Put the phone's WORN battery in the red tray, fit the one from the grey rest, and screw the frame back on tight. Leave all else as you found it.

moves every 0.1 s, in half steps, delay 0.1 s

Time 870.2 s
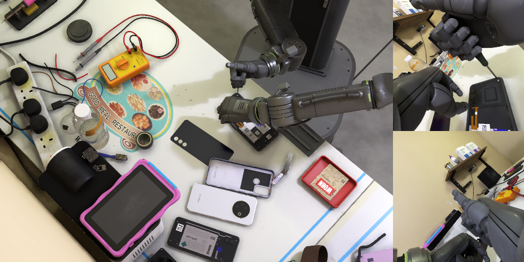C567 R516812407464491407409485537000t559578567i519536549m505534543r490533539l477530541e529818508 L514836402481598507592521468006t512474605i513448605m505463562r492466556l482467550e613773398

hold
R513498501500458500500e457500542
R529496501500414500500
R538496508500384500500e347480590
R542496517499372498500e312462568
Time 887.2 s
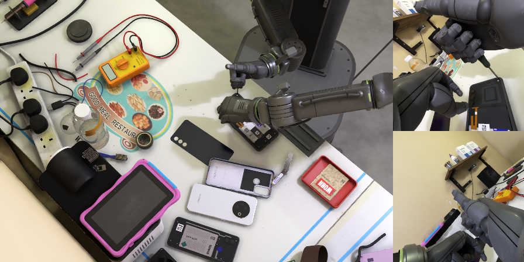C567 R516814407464493407408484537000t559578567i519536549m505534543r490533539l477530541e529818508 L514836402481598507592521468006t512474605i513448605m505463562r492466556l482467550e613773398

R498486501
hold
hold
hold
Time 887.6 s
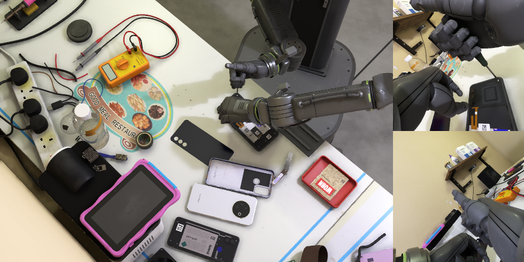C567 R516812407464492407408485537000t559578567i519536549m505534543r490533539l477530541e529818508 L514836402481598507592521468006t512474605i513448605m505463562r492466556l482467550e613773398

R501498502
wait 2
R512498502498466501500e467500535
R524496501498430501500e419496565
R533498506500404500500e379488579
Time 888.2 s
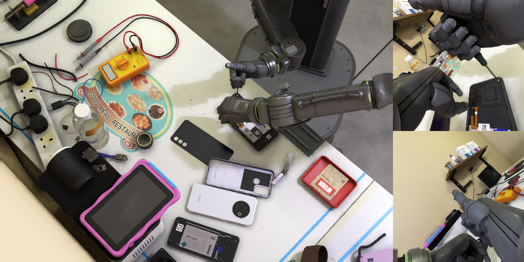C567 R517812407473491404405485528000t559578567i519536549m505534543r490533539l477530541e524818513 L514836402481598507592521468006t512474605i513448605m505463562r492466556l482467550e613773398

R535498511500396500500e354476570
R535500516500394500500
R536500519500392500500
R533502523500392500500
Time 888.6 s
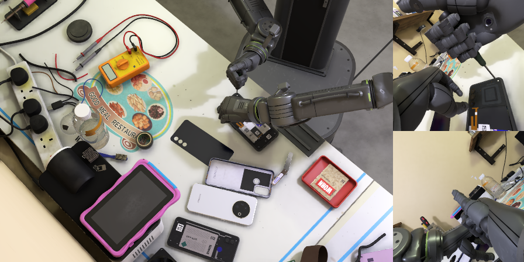C567 R525812408532490406406485470000t559578567i519536549m505534543r490533539l477530541e498813522 L514836403481598507592521468006t512474605i513448605m505463562r492466556l482467550e613773398

R526504526501398502500
R514508522503428501500
R504508514
R503506507
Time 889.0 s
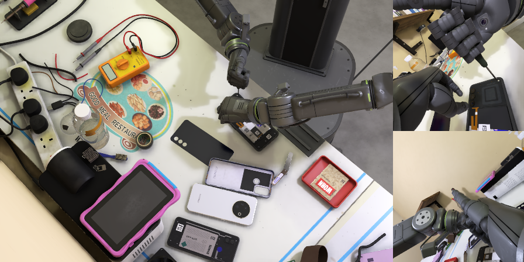C567 R531812412574490434433485427000t559578567i519536549m505534543r490533539l477530541e475803518 L514836402481598507592521468006t512474605i513448605m505463562r492466556l482467550e613773398

R503504503
R503504501
R501504502
hold
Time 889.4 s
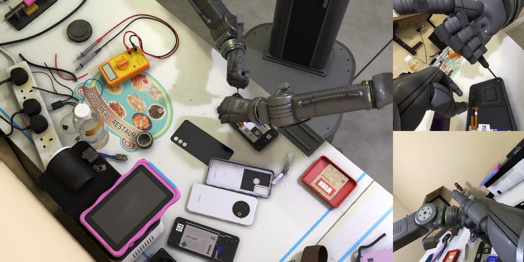C567 R531813413576491436436485425000t559578567i519536549m505534543r490533539l477530541e475802517 L514836402481598507592521468006t512474605i513448605m505463562r492466556l482467550e613773398

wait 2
R501504502
R498506501
R497506499500508500500
R497506497500518500500
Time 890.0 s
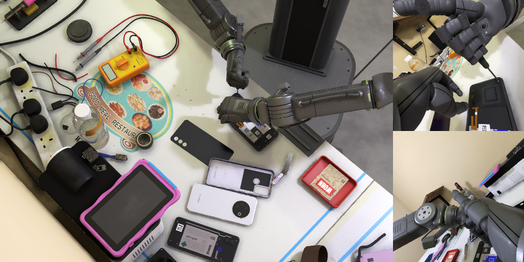C567 R531814413576491436436485425000t559578567i519536549m505534544r490533539l477530541e475802517 L514836403481598507592521468006t512474605i513448605m505463562r492466556l482467550e613773398

R495506493500530500500
R492504492497538499500
R492504490499542498500
R490504491499546498500e577536513
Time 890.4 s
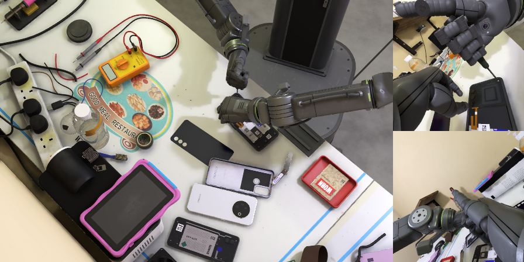C567 R529814411565492424424484437000t559578567i519536549m505534543r490533539l477530541e485808521 L514836403481598507592521468006t512474605i513448605m505463562r492466556l482467550e613773398

R488504492499546498500e579534508
R488504492499548498500e581530503
R486504493499548498500
R487504495499548498500
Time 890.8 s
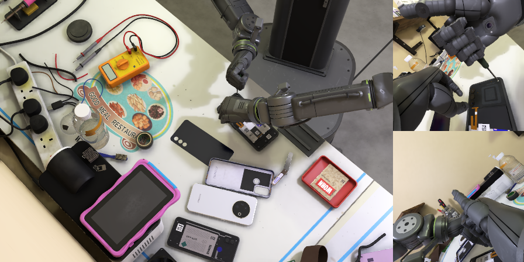C567 R527814409542492410410485459000t559578567i519536549m505534543r490533539l477530541e499813523 L514836403481598507592521468006t512474605i513448605m505463562r492466556l482467550e613773398

R485504495497548499500
R486504497497548499500
R486504497497548499500
R484504498497548499500
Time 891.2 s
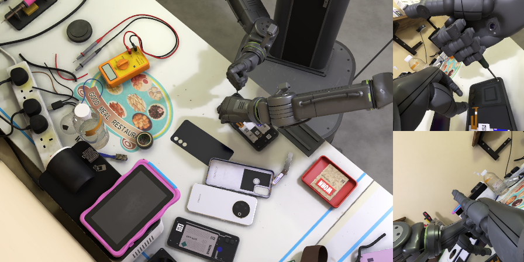C567 R523814407516492402402484485000t559578567i519536549m505534543r490533539l477530541e513816520 L514836403481598507592521468006t512474605i513448605m505463562r492466556l482467550e613773398

R485504500497546499500
R485504500497546499500
R486504502497546499500
R486504502497546499500
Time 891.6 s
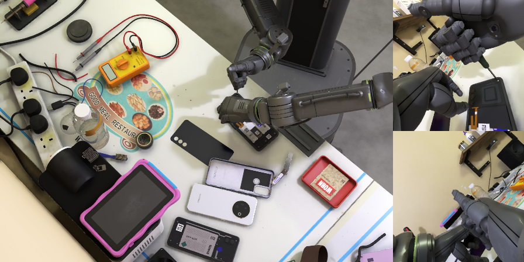C567 R520814407489492401402484512000t559578567i519536549m505534543r490533539l477530541e525818515 L514836403481598507592521468006t512474605i513448605m505463562r492466556l482467550e612773398

R486504504497542499500e540502455
R489504505497536499500e516504456
Re501504467
R497504503497512499500
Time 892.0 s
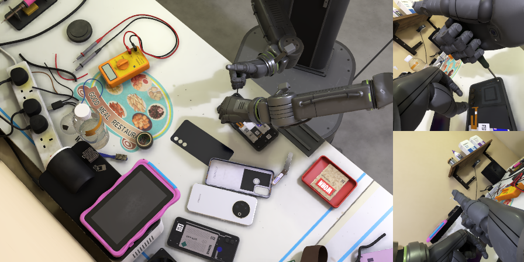C567 R517814407467492406407484534000t559578567i519536549m505534543r490533539l477530541e529818509 L514836402481598507592521468006t512474605i513448605m505463562r492466556l482467550e613773398

hold
hold
hold
R499500503e493502494
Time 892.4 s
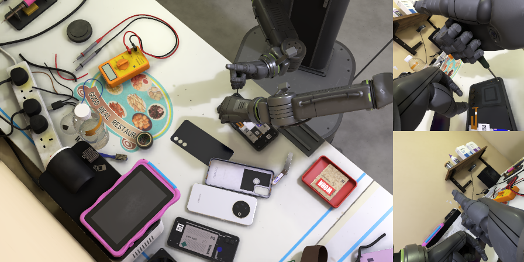C567 R517814407464492407408484537000t559578567i519536549m505534543r490533539l477530541e530818508 L514836403481598507592521468006t512474605i513448605m505463562r492466556l482467550e613773398

R498494501e488502492
R498490501e488502492
R500488500
R501490502
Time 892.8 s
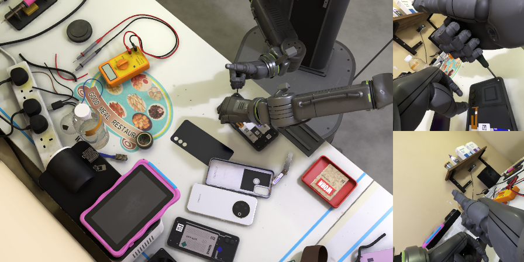C567 R516813407464492407408485537000t559578567i519536549m505534543r490533539l477530541e528818507 L514836402481598507592521468006t512474605i513448605m505463562r492466556l482467550e613773398

hold
hold
hold
R512498502500466500500e467498535
R524496501500430500500
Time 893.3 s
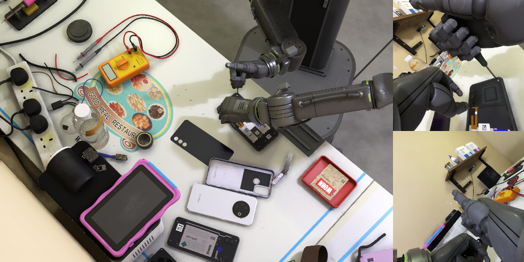C567 R516812407464491407408485537000t559578567i519536549m505534543r490533539l477530541e527818509 L514836402481598507592521468006t512474605i513448605m505463562r492466556l482467550e613773398

R533496506500404500500
R535498511500396500500e356476569
R536500518500394500500
R535500520498392501500
